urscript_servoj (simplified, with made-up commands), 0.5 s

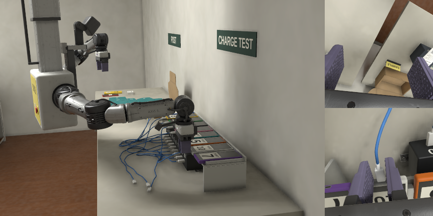R joints 96 88 -91 68 88 -95 -5, 377 -748 124, 0 0 -100, 25 97 0, 21. L joints 122 51 -79 124 128 -106 81, 330 207 347, 0 0 -100, 0 100 0, 94. Torso joints 260. Base. Camera -262 -1971 613, 40 89 -23, 91 -42 -3
right: servoj([1.6764, 1.5410, -1.5904, 1.1933, 1.5409, -1.6509, -0.0919])
right: rq_move(199)
left: servoj([2.1340, 0.8898, -1.3851, 2.1657, 2.2380, -1.8530, 1.4091])
left: rq_move(0)
set_torso([0.260])
set_base([0.000, 0.000, 0.0000])

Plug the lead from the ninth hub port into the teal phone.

right: servoj([1.6933, 1.5514, -1.5588, 1.2039, 1.5312, -1.7018, 0.0649])
set_base([0.000, 0.000, -0.0001])
